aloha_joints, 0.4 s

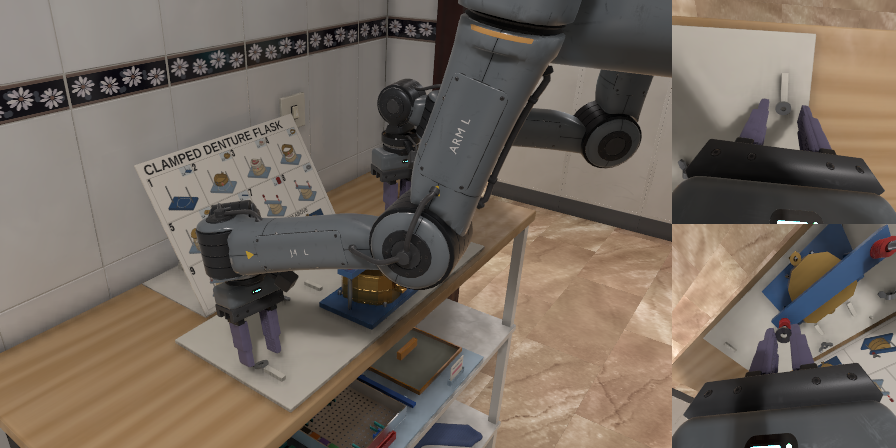R joints 4 8 -39 105 33 -105 37, 375 -79 161, 0 0 -100, 49 87 0, 21. L joints 9 3 11 71 -61 -95 42, 398 277 40, -22 6 -97, 15 99 2, 42. Torso joints 663. Base. Camera -168 791 633, 56 -70 -44, -78 -62 -1
[0.163, 0.052, 0.191, 1.239, -1.066, -1.662, 0.727, 0.44, 0.062, 0.131, -0.688, 1.824, 0.570, -1.834, 0.643, 0.23, 0.663, 0.000, 0.000, 0.000]

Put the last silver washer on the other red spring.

[0.003, 0.154, 0.089, 1.445, -0.959, -1.387, 0.855, 0.44, 0.064, 0.130, -0.687, 1.821, 0.569, -1.832, 0.643, 0.00, 0.664, 0.000, 0.000, 0.000]
